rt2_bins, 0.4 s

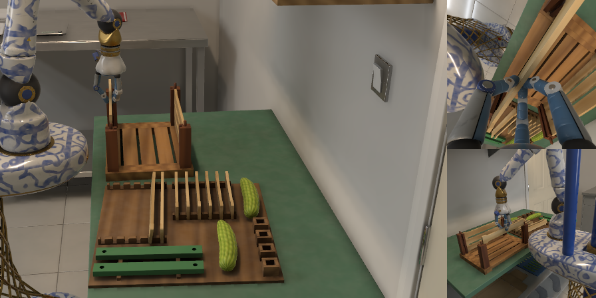R 305 204 194, -3 1 -100, 100 1 -3, 3, tips 0 -12 146, 5 6 144, -5 6 144. Base. Camera 345 -1760 956, 15 89 -43, 99 -15 2

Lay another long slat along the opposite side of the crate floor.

0 128 128 120 128 128 128 231 128 128 128 128 128 128 128 128 128 128 128 128
